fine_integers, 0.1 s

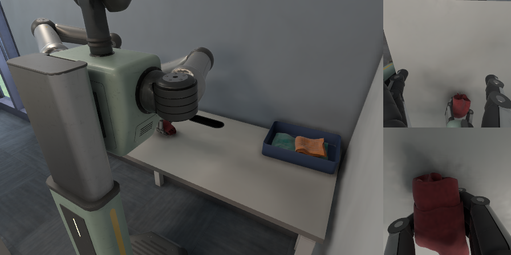R 460 135 20, 0 0 -100, -98 17 0, 14, tips 0 -26 145, 23 4 147, 0 5 148, -23 3 146. L 420 353 155, 0 0 -100, 100 -7 0, 126, tips 0 76 145, 23 -103 129, 0 -74 147, -23 -102 130. Base. Camera -426 -589 726, 73 45 -52, 52 -85 -1
46006,13544,1965,20175,-24074,-20,1382,0,-2617,14512,2303,375,14656,0,535,14751,-2303,319,14591,41968,35290,15468,22995,21359,12,12610,0,7619,14510,2303,-10266,12901,0,-7394,14674,-2303,-10163,13011,0,0,0

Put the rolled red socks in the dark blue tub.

46035,13453,2371,20176,-24071,-20,0,0,-1440,14189,2303,30,14509,0,-247,14401,-2303,19,14466,41972,35282,15468,23001,21365,28,12610,0,7604,14518,2303,-10259,12907,0,-7414,14607,-2303,-10339,12807,1,-2,-3
